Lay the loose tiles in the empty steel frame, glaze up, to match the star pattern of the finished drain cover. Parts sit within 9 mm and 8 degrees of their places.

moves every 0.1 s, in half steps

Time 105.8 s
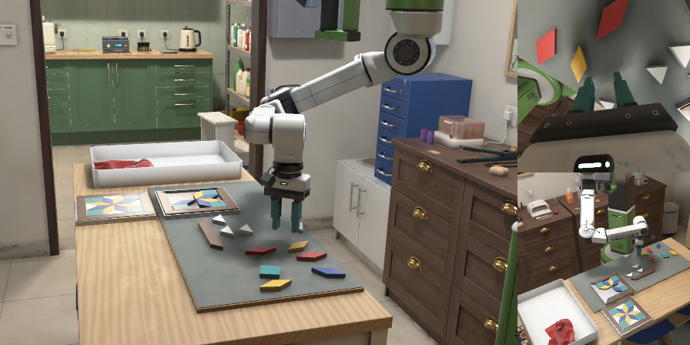C516 R522623575500600500408500539036e521568659

R542508438500496500500e490510437
R529512458
R516512476
R508508488
hold
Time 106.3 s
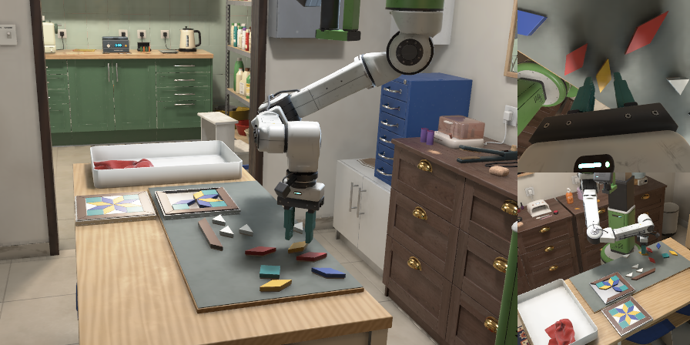C516 R527625566500600501407500538036e519570648

hold
hold
hold
R500516500
R500526500498500501487
R500522500
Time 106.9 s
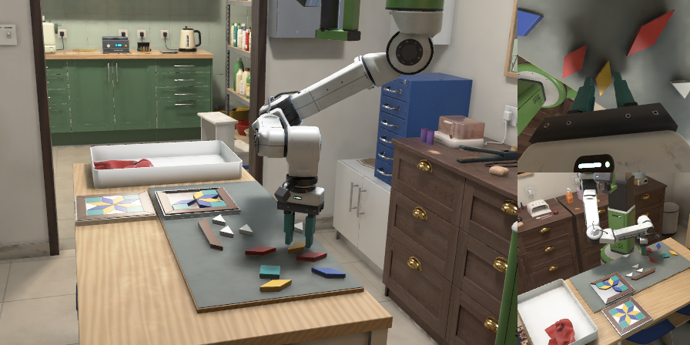C516 R527628566500600500407500538036e520571649

R500510500
R500506500
hold
hold
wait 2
R500486500
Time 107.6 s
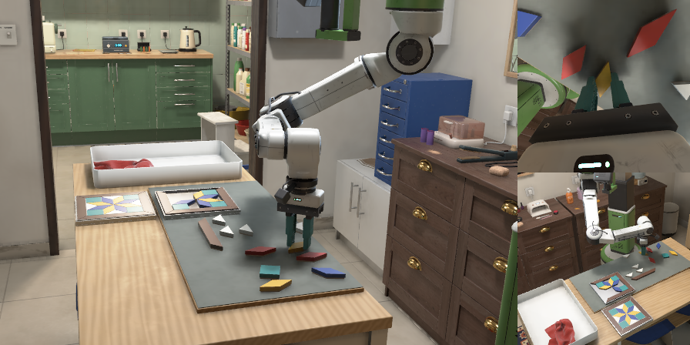C516 R527629566500600500407500538027e521572649

R499470503
R489468511500496500500
R477476522500492500500
R461482537500488500500
R447488551500486500500
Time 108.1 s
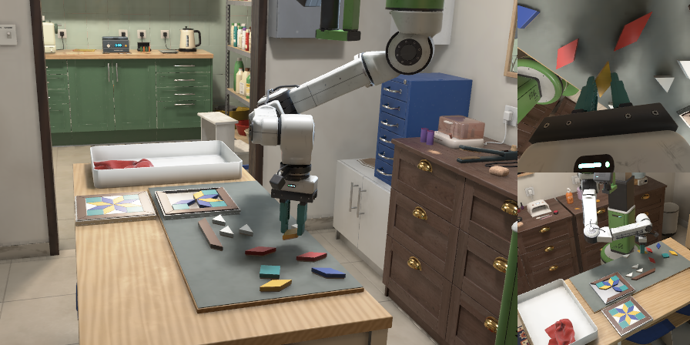C516 R522622571499600500406500533027e519567654

R436496562502482499500e505476562
R429500569502480499500
R425500571500480500500
R425500571500480500500
R427502572500480500500
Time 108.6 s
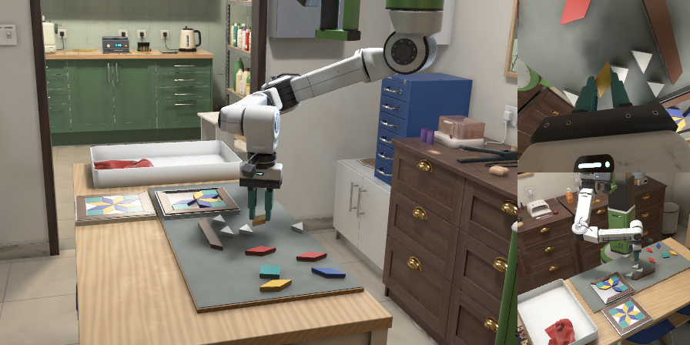C516 R504621590500600500401500515027e521560670

R427502572500480500500e513478549
R427502572500478500500e513480542
R425502571501478502500e510476535
R425500571501480502500e509478529
R425502571500480500500
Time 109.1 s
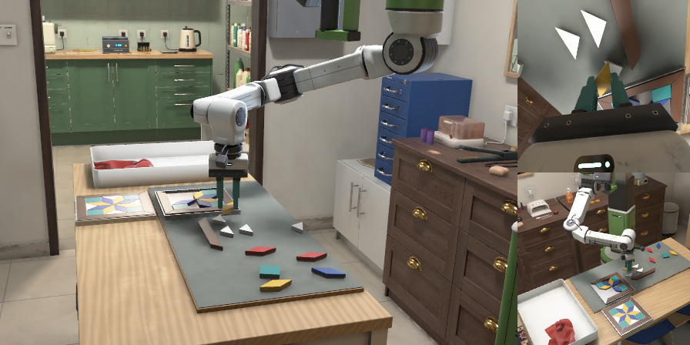C516 R484621609500600500400500496027e525555681

R427502570500478500500
R429502569500480500500
R435504565501482502500
R444510555501484502500
R458516540501488502500
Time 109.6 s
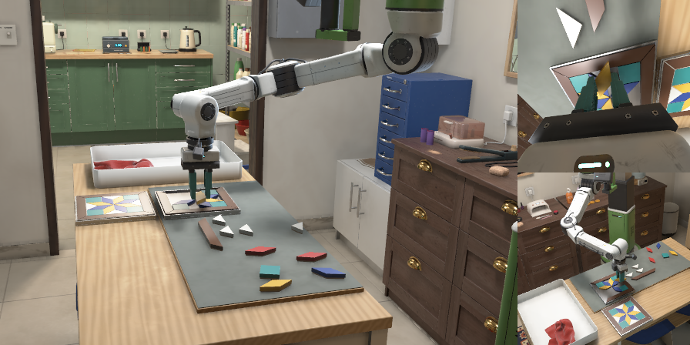C516 R467621626500600500402500479027e525551683

R472516526500492500500
R485512512
R495506504500498500500
hold
hold
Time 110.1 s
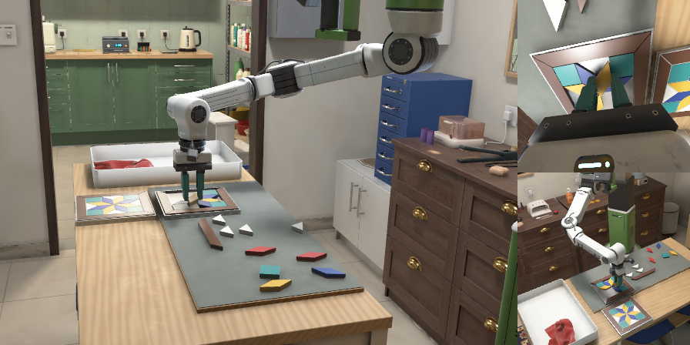C516 R462624631500600500403500474027e525552683

R500502500
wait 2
R502506499
R502508499
R502512499498500501500
R500512500
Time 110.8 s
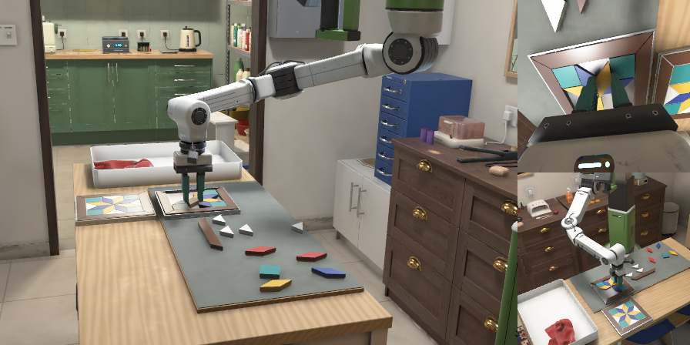C516 R462626631500600499403500474027e525552683

R500512500
R500510500
hold
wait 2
R499502498500500500510
R499502498500500500506
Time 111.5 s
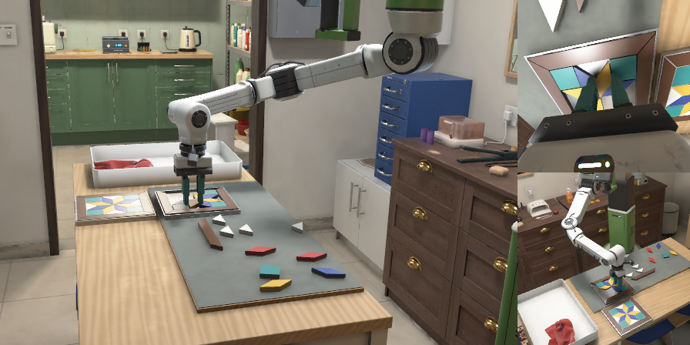C516 R462627631500600499403500474027e525553682

R500502500
hold
hold
hold
R500496500
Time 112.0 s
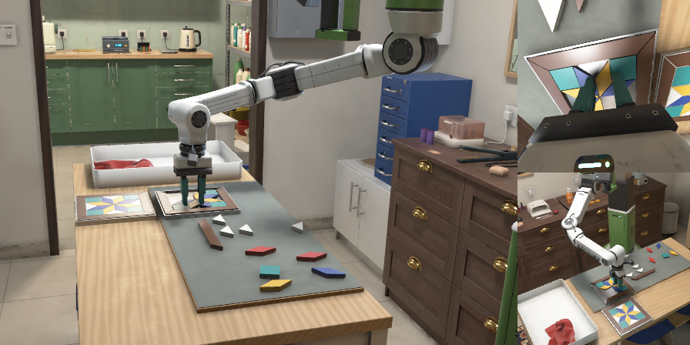C516 R462627631500600499403500474033e525553682

R500484500
R504480494
R513486484
R529496469
R541498456
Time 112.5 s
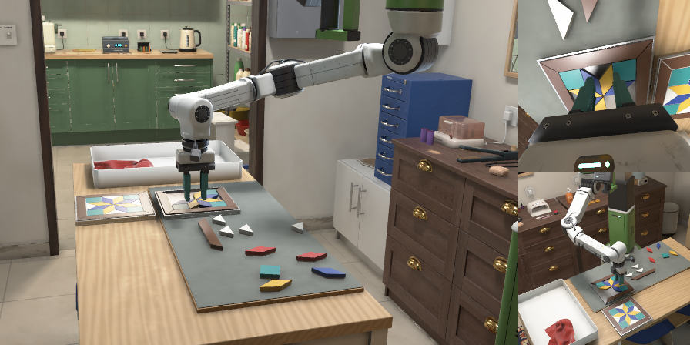C516 R465623628500600499403500474033e525552683

R550500441e497506493
R557500432e495510487
R561502431e493510483
R562502430
R562502428500498500500
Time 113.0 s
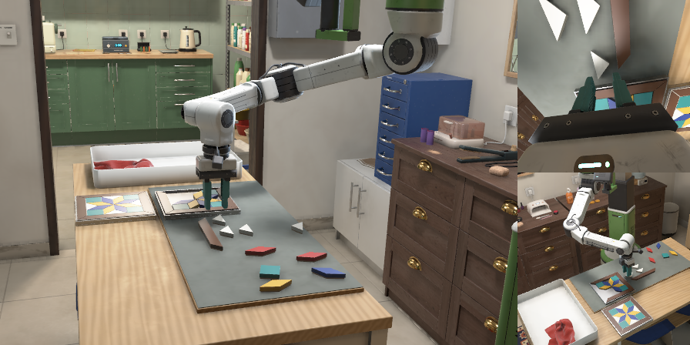C516 R478623612500600499403500474033e524554679

R562502428
R560504433
R552506441
R542510453
R530512467
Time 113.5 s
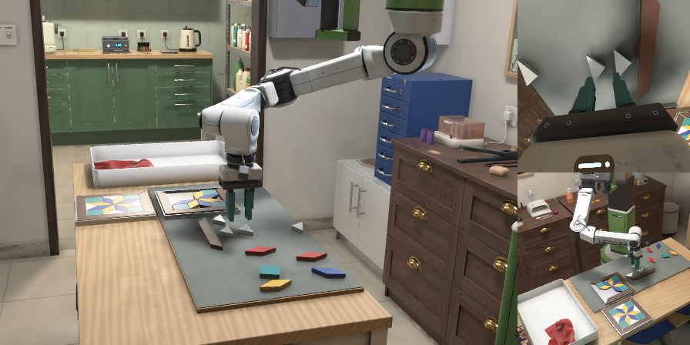C516 R494624593500600500404499473033e520557671

R516510481e499512486
R507508491e500508494
hold
hold
hold
hold
